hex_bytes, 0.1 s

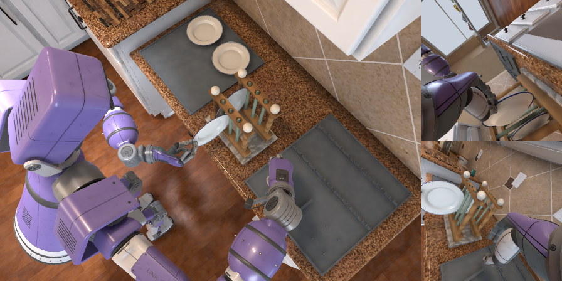R 150 890 203, 3 98 17, 19 -18 97, 33, tips 15 23 124, 23 71 126, 6 71 125, -10 40 66. L -107 955 325, 76 0 65, -65 -1 76, 0, tips 15 -39 123, 23 -51 125, 6 -51 125, -10 -43 56. Base. Camera 1118, -5 94 33, 100 5 0

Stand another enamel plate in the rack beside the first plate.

800800800800800800A798008008008008008008008008008008008007FF7DB8637E1800818FFF800800800800800800800800800800800800800800800
